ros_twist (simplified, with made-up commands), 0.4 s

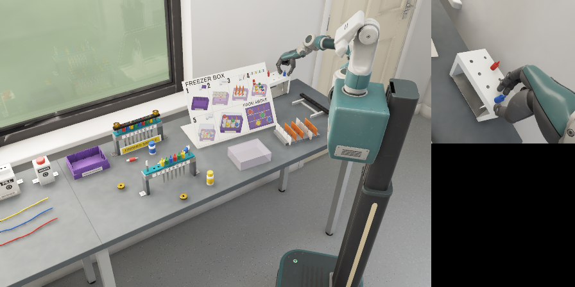R 312 -752 123, 8 -2 -100, 97 -21 8, 25, tips 15 27 124, 24 67 125, 6 67 125, -10 40 66, -21 39 60. Base. Camera 221 1261 1163, 18 -78 -61, -97 -23 1

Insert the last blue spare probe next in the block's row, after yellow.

twist: {linear: {x: 0.000, y: 0.000, z: 0.000}, angular: {x: 0.00, y: 0.00, z: 0.00}}
gripper: {position: 0.017}
thumb: {thumb_x: 0.000, thumb_y: 0.008, thumb_z: 0.000}
index: {index_x: 0.000, index_y: -0.016, index_z: 0.000}
middle: {middle_x: 0.000, middle_y: -0.011, middle_z: 0.000}
ring: {ring_x: 0.000, ring_y: 0.000, ring_z: 0.000}
little: {little_x: 0.000, little_y: 0.000, little_z: 0.000}
cmd_vel: {linear: {x: 0.000, y: 0.000}, angular: {z: 0.000}}
